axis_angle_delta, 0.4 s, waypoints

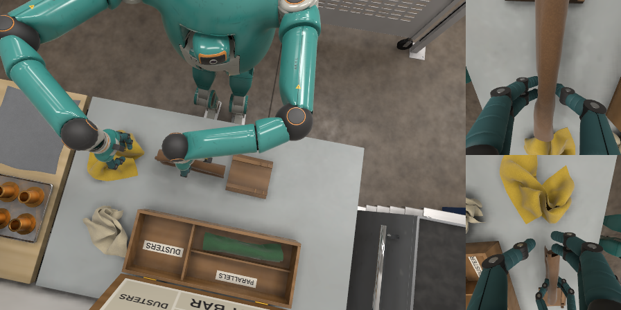R 504 -198 1005, -1 0 -100, -100 2 1, 24, tips 0 -21 145, 12 20 147, -12 20 147. L 481 -1 928, 0 -1 -100, 100 -5 0, 20, tips 0 24 146, 12 -13 147, -12 -13 147. Base. Camera 578 163 1804, -16 -3 -99, -20 98 0

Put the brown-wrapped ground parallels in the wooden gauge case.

right position: 0.0 0.0 0.0; gripper: 2.4; thumb: 0.0 -0.1 0.0; index: 0.0 0.0 0.1; middle: 0.0 0.1 0.0
left position: 0.6 2.1 4.3; rotation: 0.42 0.09 0.90 1.1; gripper: 0.5; thumb: 0.0 -2.9 -1.3; index: 0.0 2.3 -1.1; middle: 0.0 2.3 -1.1
base: 0.0 0.0 0.0
